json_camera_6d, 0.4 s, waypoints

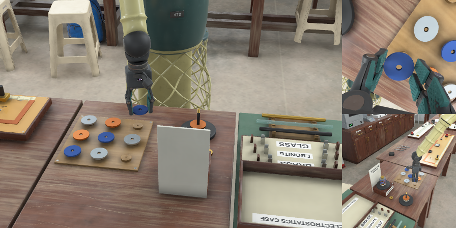R -105 -26 1543, 0 83 55, -98 11 -16, 53. Base. Camera 935, 0 -83 -56
{"arm": {"position": [-0.105, -0.026, 1.543], "rotation": [0.191, 0.544, -0.817, -0.982, 0.109, -0.157], "gripper": 0.053}, "base": [0.000, 0.000, 0.000]}

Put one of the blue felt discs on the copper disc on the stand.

{"arm": {"position": [-0.022, -0.055, 1.514], "rotation": [0.192, 0.547, -0.815, -0.981, 0.109, -0.159], "gripper": 0.043}, "base": [0.000, 0.000, 0.000]}
